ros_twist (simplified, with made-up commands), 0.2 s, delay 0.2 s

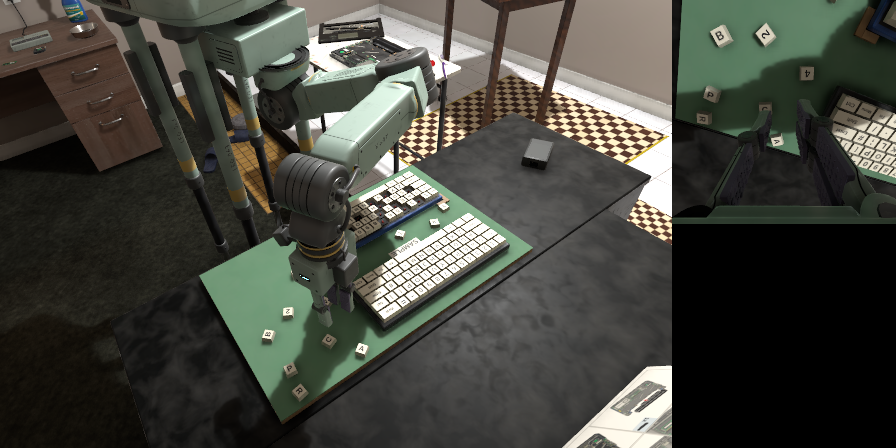R 654 -358 76, -1 0 -100, -6 100 0, 28. Base. Camera 950 -620 635, -51 51 -69, 77 63 -10

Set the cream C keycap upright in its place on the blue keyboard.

twist: {linear: {x: 0.005, y: -0.019, z: -0.075}, angular: {x: -0.01, y: 0.00, z: 0.04}}
gripper: {position: 0.028}
cmd_vel: {linear: {x: 0.000, y: 0.000}, angular: {z: 0.00}}
